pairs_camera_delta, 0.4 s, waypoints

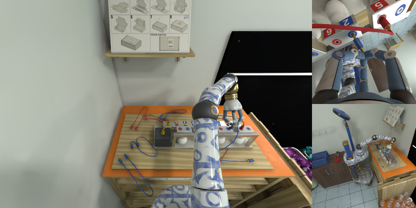R 432 122 686, 16 99 6, 59 -4 -81, 0, tips 0 -5 133, 7 4 135, -7 3 134. Base. Head 0 40. Camera 1606, 0 -76 -64

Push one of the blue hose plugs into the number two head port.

position x=-2 y=-4 z=+7 rotation rx=+4.8 ry=-1.2 rz=+0.7 grip=+1 thumb thumb_x=+0 thumb_y=+8 thumb_z=-5 index index_x=-13 index_y=-8 index_z=-10 middle middle_x=+11 middle_y=-5 middle_z=-8 | base forward=+0 left=+0 turn_left=+0.0 | head pan=+0.0 tilt=+0.4
